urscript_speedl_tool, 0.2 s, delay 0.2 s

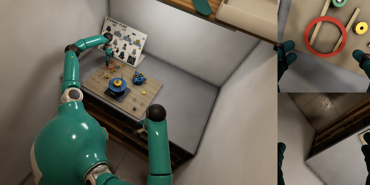R 123 786 295, 0 100 0, -49 0 87, 126, tips 0 -75 146, 12 74 147, -12 74 147. L -140 1071 1067, 1 100 0, -16 0 -99, 96, tips 0 58 145, 12 -56 147, -12 -55 146. Base. Camera 1145, 9 82 57, 99 -11 0

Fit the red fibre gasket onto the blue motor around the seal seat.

speedl(in_tool([0.000, 0.000, 0.000, 0.00, 0.00, 0.00]), a=5) # right
rq_move(0) # right
set_thumb([0.000, 0.000, 0.000]) # right
set_index([0.000, 0.000, 0.000]) # right
set_middle([0.000, 0.000, 0.000]) # right
speedl(in_tool([-0.021, -0.009, 0.005, 0.00, -0.02, -0.87]), a=5) # left
rq_move(117) # left
set_thumb([0.000, -0.027, 0.001]) # left
set_index([0.000, 0.038, -0.038]) # left
set_middle([0.000, 0.039, -0.049]) # left
set_base([0.000, 0.000, 0.00])
